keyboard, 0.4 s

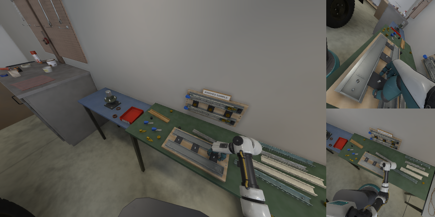R 316 666 328, 0 100 0, -84 0 54, 30, tips 15 16 125, 15 76 125, 6 45 63, -10 43 56, -22 42 51. Base. Camera 698, 0 64 77, 100 0 0

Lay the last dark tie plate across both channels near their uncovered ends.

> z8 thumb 0 -2 0 index 0 4 0 middle 0 -1 8 ring 0 -2 7 little 0 -1 6
